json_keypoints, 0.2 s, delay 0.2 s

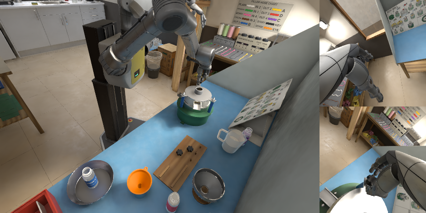R 523 50 986, 0 -1 -100, 21 98 -1, 41, tips 14 22 134, 25 79 135, 7 79 135, -11 43 71. L 386 554 1197, 0 0 -100, -100 0 0, 104, tips 9 10 133, 25 -112 135, 7 -113 135, -11 -113 131. Base. Camera 501 -834 1464, -19 74 -65, 95 30 7
{"right": {"points": [522.5, 52.2, 1106.0, 516.2, 20.5, 986.4, 528.8, 80.4, 985.6], "thumb": [13.9, 21.8, 133.6], "index": [25.4, 79.0, 135.3], "middle": [6.6, 79.4, 135.1], "ring": [-10.5, 43.3, 71.1]}, "left": {"points": [386.0, 554.3, 1316.6, 324.0, 554.1, 1196.7, 447.7, 554.1, 1196.5], "thumb": [8.8, 9.9, 133.1], "index": [24.9, -112.4, 134.9], "middle": [6.5, -112.6, 135.3], "ring": [-11.3, -113.3, 131.3]}, "base": [0.0, 0.0, 0.000]}

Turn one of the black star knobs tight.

{"right": {"points": [523.3, 48.8, 1107.7, 540.6, 22.5, 987.9, 506.5, 73.4, 987.5], "thumb": [13.9, 22.4, 133.6], "index": [25.4, 78.9, 135.3], "middle": [6.5, 80.1, 135.1], "ring": [-10.5, 43.3, 71.2]}, "left": {"points": [385.7, 555.7, 1316.1, 323.7, 555.4, 1196.2, 447.4, 555.4, 1196.0]}, "base": [0.0, -0.1, -0.001]}
